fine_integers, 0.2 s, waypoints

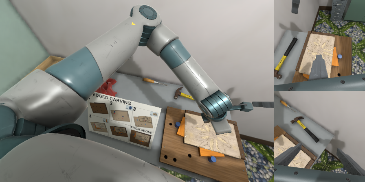R 645 -447 288, 42 32 -85, 61 -79 0, 128. L 437 -240 247, 25 -47 -85, -89 -46 0, 0. Base. Camera 120 27 766, 54 24 -81, 41 -91 0
64502,-44731,28772,-27068,-9248,-7799,12799,43746,-23952,24689,23680,-14432,6865,0,0,0,0

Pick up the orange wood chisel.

64888,-44822,28433,-27059,-9224,-7752,12799,44128,-24065,24453,23701,-14418,6819,0,-49,28,2
